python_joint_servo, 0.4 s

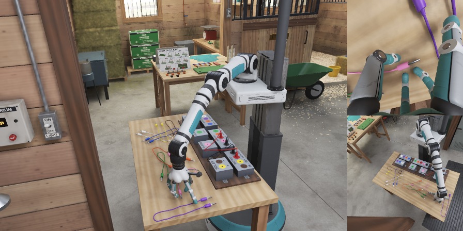R joints -50 86 42 0 51 30, 507 538 8, 0 0 -100, 94 34 0, 42, tips 0 -30 146, 106 -34 135, 17 23 146, -16 23 146, -104 -34 136. Torso joints 882. Base. Camera 522 1545 891, 0 -91 -42, -100 3 -5
arm.servo_j([-0.877, 1.504, 0.735, -0.001, 0.898, 0.530])
arm.gripper.move(0.042)
arm.move_thumb(0.000, -0.030, 0.146)
arm.move_index(0.106, -0.034, 0.135)
arm.move_middle(0.017, 0.023, 0.146)
arm.move_ring(-0.016, 0.023, 0.146)
arm.move_little(-0.104, -0.034, 0.136)
torso.move(0.882)
base.move(0.000, 0.000, 0.000)

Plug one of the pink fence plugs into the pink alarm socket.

arm.servo_j([-0.877, 1.495, 0.747, -0.001, 0.896, 0.531])
arm.gripper.move(0.043)
arm.move_thumb(0.000, -0.030, 0.147)
arm.move_index(0.113, -0.037, 0.129)
arm.move_middle(0.017, 0.024, 0.147)
arm.move_ring(-0.017, 0.023, 0.146)
arm.move_little(-0.112, -0.037, 0.130)
